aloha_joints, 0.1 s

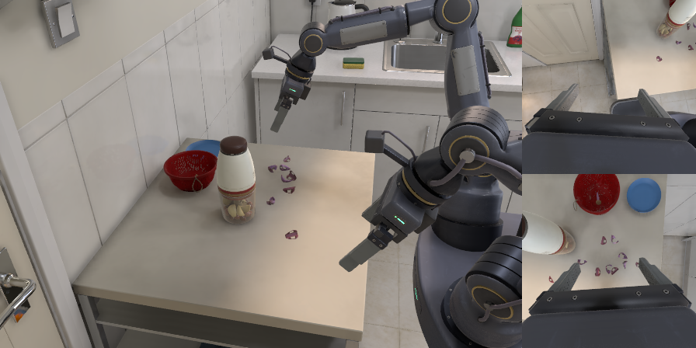R joints -7 16 -5 86 -19 55 -1, 549 -258 1077, 40 5 -92, 12 -99 0, 110. L joints -35 -35 -15 116 -31 72 6, 310 283 1150, 53 -12 -84, -21 -98 0, 110. Torso joints 484. Base. Camera 315 846 1610, 21 -82 -53, -97 -23 -3
[-0.605, -0.605, -0.255, 2.020, -0.534, 1.252, 0.097, 1.00, -0.123, 0.285, -0.090, 1.509, -0.326, 0.959, -0.018, 1.00, 0.484, 0.000, 0.000, 0.000]

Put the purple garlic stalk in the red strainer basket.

[-0.605, -0.606, -0.254, 2.020, -0.534, 1.252, 0.097, 1.00, -0.150, 0.142, -0.097, 1.623, -0.357, 0.986, 0.033, 1.00, 0.484, 0.000, 0.000, 0.000]
